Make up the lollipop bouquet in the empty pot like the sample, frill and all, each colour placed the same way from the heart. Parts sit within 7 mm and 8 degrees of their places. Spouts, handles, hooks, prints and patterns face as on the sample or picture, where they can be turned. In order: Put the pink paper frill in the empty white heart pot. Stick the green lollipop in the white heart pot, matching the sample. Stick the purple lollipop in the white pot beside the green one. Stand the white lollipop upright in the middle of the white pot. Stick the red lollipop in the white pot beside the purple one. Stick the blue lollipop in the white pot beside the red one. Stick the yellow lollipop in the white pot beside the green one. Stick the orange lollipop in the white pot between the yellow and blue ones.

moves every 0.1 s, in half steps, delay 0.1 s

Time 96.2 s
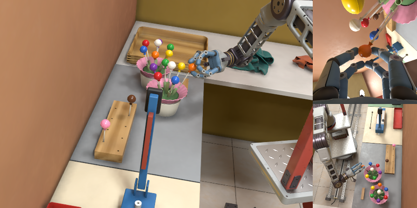C535 R556667559418498442532581451026t518480647i518521647m482507642r482492642e621591542

R491504505
R491504505
R494506502
R497508503
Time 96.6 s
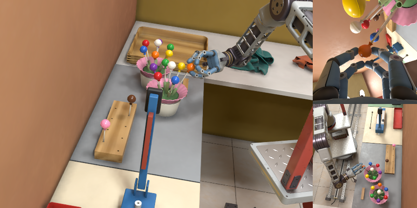C535 R554667560418498442532581451026t518480647i518521647m482507642r482492642e620592542

R498508501
R496508501
R496510501
R496512501
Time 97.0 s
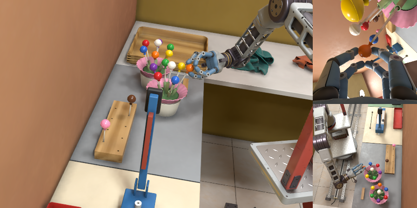C535 R554669561418498442532581451026t518480647i518521647m482507642r482492642e619594542

R497512500
R496512501
R496512501
R496512501
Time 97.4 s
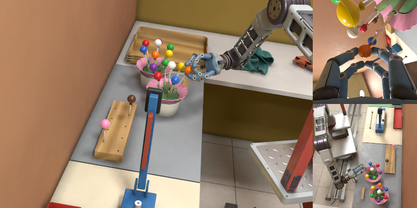C535 R553671561418498442532581451026t518480647i518521647m482507642r482492642e619596542

R497510500
R496512501
R496512501
R496512501
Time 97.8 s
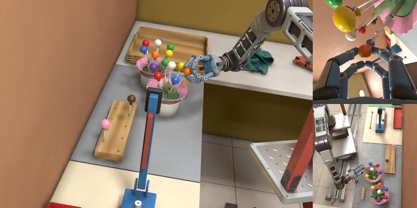C535 R552673561418498442532581451026t518480647i518521647m482507642r482492642e618598543

R496510501
R496512501
R496512501
R497508500
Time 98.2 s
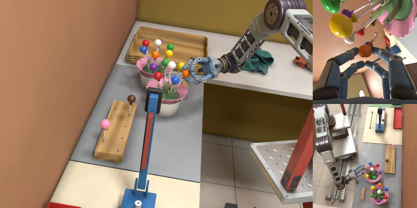C535 R551676561418498442532581451026t518480647i518521647m482507642r482492642e617601543

R500500500
hold
hold
hold
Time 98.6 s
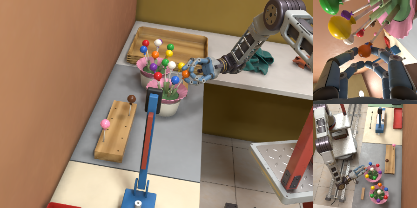C535 R551676561418498442532581451025t518479647i518520646m482507642r482492642e617601543

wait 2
R500498500t500508497i500490497
Rt500503499i500497499
R500498500t500499500i500501500m500501500r500499500
R501498502
R504496502t500499500m500502500r500499500
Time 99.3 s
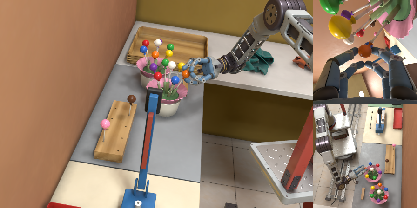C535 R551676561418498442532581451028t518478647i518522647m482507642r482491642e617601543

R511496504t500499500i500500499r500498500
R527490506500502500500t500497500i500502500m500504501r500496501
R542484511502506499500t500498500i500501500m500502501r500497501
R551474516503508497500t500496500i500504500m500507501r500493501
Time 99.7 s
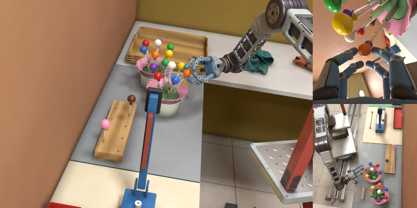C535 R555674562418498443532581451032t518476647i518523647m482510643r482489643e619600543

R553468515503506497500t500494499i500507500m500515502r500487502
R550458512502506499500t500492500i500510500m500519503r500483503
R546450510502506499500t500493500i500509500m500517503r500484503
R545444509502506499500t500496500i500505500m500511502
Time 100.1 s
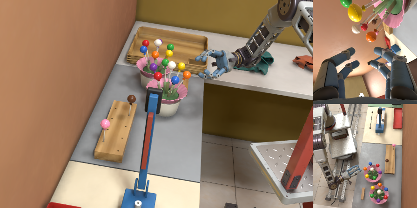C535 R565668565415500447530581450047t518468647i518531647m482525645r482475646e627592543

R541448507503506497500t500499500r500494501
R525466504m500503500r500497500
R510486502
hold
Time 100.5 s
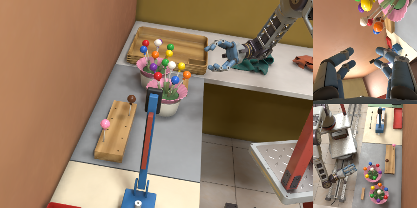C535 R571659567413502450530582451052t518466647i518534647m482533647r482467647e633582541

hold
hold
hold
hold
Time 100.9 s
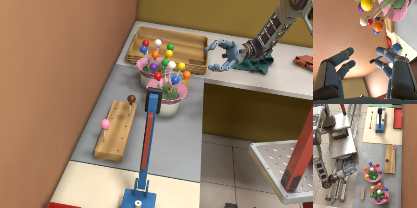C535 R571659567413502450530582451052t518466647i518534647m482533647r482467647e633582541

hold
hold
hold
hold
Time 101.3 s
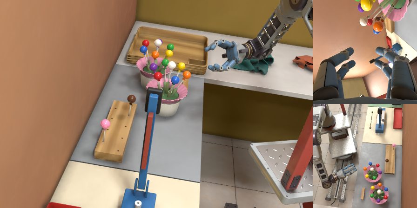C535 R571659567413502450530582451052t518466647i518534647m482534647r482467647e633582541

done
